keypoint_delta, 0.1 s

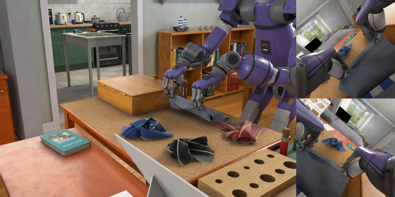R 102 373 1244, -15 98 -10, -75 -18 -64, 0, tips 15 38 125, 22 51 126, 3 46 125, -12 47 122. L 197 386 1129, -15 98 -10, 90 18 40, 0, tips 15 -38 125, 21 -52 126, 5 -49 127, -13 -47 121. Base. Camera 1239, 0 30 95, 100 1 0

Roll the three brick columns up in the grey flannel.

R517491511496500496489496491t504532484i497479490m502492495r500500500 L514494509495500496487496493t504466484i499519491m500511494r500500500 B500500500
